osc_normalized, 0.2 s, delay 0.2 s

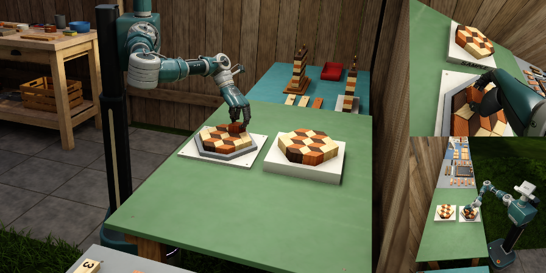R 436 -365 79, 1 1 -100, 63 -78 0, 30, tips 15 23 124, 24 67 126, 6 68 125, -10 43 56, -22 42 51. Base. Camera 298 -1746 650, 1 91 -41, 100 0 1

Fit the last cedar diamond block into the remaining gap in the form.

[-0.001, -0.001, -0.036, 0.000, 0.000, 0.000, 0.68, 0.000, 0.000, 0.000, 0.000, 0.000, 0.000, 0.000, 0.000, 0.000, 0.000, 0.000, 0.000, 0.000, 0.000, 0.000, 0.000, 0.000, 0.000]
